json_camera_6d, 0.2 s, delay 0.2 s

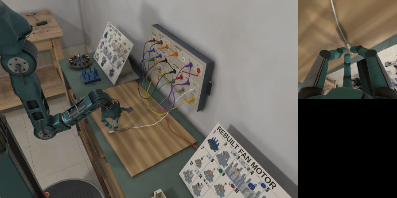R -183 139 1196, -2 77 63, -56 52 -65, 11, tips 0 -12 152, 15 9 153, -11 6 152. Base. Camera 1766, 2 -77 -63
{"arm": {"position": [-0.183, 0.139, 1.196], "rotation": [0.825, 0.368, -0.428, -0.564, 0.515, -0.645], "gripper": 0.011, "thumb": [0.000, -0.012, 0.152], "index": [0.015, 0.009, 0.153], "middle": [-0.011, 0.006, 0.152]}, "base": [0.000, 0.000, 0.000]}

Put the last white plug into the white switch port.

{"arm": {"position": [-0.184, 0.153, 1.208], "rotation": [0.826, 0.368, -0.428, -0.564, 0.515, -0.645], "gripper": 0.011, "thumb": [0.000, -0.012, 0.152], "index": [0.015, 0.009, 0.153], "middle": [-0.011, 0.006, 0.152]}, "base": [0.000, 0.000, 0.000]}
